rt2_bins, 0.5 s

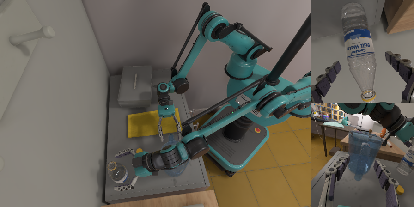R 674 -127 106, 54 81 -20, 83 -55 0, 69. L 959 -157 132, 73 -51 -45, 57 82 0, 116. Camera 921 115 868, -34 -47 -81, -76 65 -6

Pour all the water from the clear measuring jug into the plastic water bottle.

0 107 96 149 128 128 128 102 119 135 186 128 128 128 0
